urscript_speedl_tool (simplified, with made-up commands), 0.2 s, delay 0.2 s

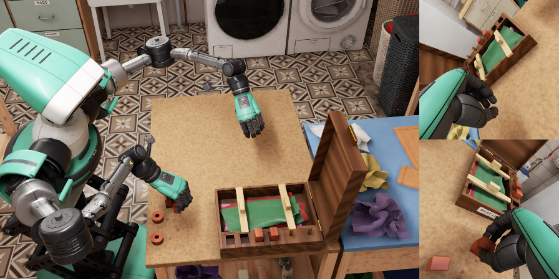R -142 1078 843, 1 100 0, 98 -1 -18, 17, tips 15 32 124, 21 64 125, 4 64 126, -13 58 121, -28 60 109. L 92 1029 1085, 25 97 -3, -11 6 99, 4, tips 15 -38 125, 21 -56 125, 4 -56 125, -12 -57 121, -27 -59 109. Base. Camera 1171, -3 70 72, 100 4 0

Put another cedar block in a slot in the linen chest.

right: speedl(in_tool([-0.064, 0.159, -0.037, 0.00, 0.00, -0.23]), a=5)
right: rq_move(249)
right: set_thumb([0.000, 0.000, 0.000])
right: set_index([0.000, 0.000, 0.000])
right: set_middle([0.000, 0.000, 0.000])
right: set_ring([0.000, 0.000, 0.000])
right: set_little([0.000, 0.000, 0.000])
left: speedl(in_tool([0.000, 0.000, 0.000, 0.00, 0.00, 0.00]), a=5)
left: rq_move(245)
left: set_thumb([0.000, 0.000, 0.000])
left: set_index([0.000, 0.000, 0.000])
left: set_middle([0.000, 0.000, 0.000])
left: set_ring([0.000, 0.000, 0.000])
left: set_little([0.000, 0.000, 0.000])
set_base([0.000, 0.000, 0.00])
